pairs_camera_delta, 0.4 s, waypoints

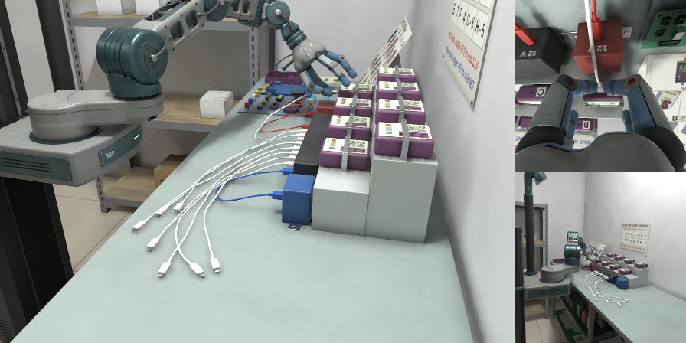R 221 -244 1311, 62 78 9, 75 -62 23, 75, tips 0 -18 156, 18 0 156, 0 76 160, -79 0 161. Base. Camera 1276, -1 -90 -44

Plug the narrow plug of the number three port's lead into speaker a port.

position x=+3 y=+0 z=-2 rotation rx=+0.0 ry=+0.1 rz=-0.1 grip=-9 thumb thumb_x=+0 thumb_y=+12 thumb_z=-6 index index_x=-22 index_y=+0 index_z=-12 middle middle_x=+0 middle_y=+7 middle_z=-2 ring ring_x=-9 ring_y=+0 ring_z=-3 | base forward=+0 left=+0 turn_left=+0.0
